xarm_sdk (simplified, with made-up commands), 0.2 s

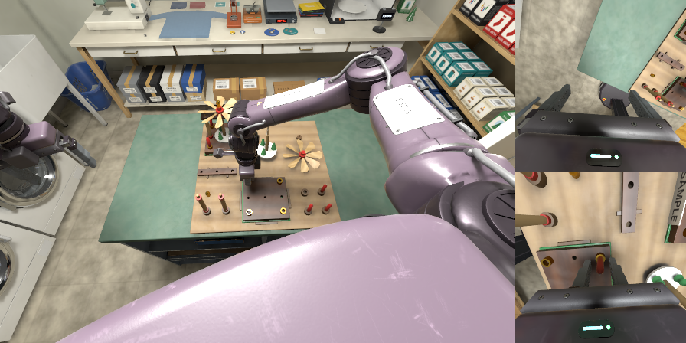R 473 -141 83, 0 0 -100, 94 -35 0, 34. L 532 294 323, 0 0 -100, 0 -100 0, 110. Base. Head -23 59. Camera 120 -26 735, 48 -21 -86, -39 -92 0
right.set_servo_cartesian([473.0, -141.3, 82.8, -179.8, -0.1, 69.5])
right.set_gripper_position(261)
left.set_servo_cartesian([531.9, 293.9, 322.8, 180.0, 0.0, 0.0])
left.set_gripper_position(850)
base.move(0.0, 0.0, 0.0)
head.move(-23.2, 58.5)

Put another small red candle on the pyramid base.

right.set_servo_cartesian([472.4, -141.5, 102.0, -179.8, -0.1, 69.5])
left.set_servo_cartesian([532.4, 293.8, 322.3, 179.9, 0.1, 0.0])
base.move(0.0, 0.1, 0.0)
head.move(-23.1, 58.5)
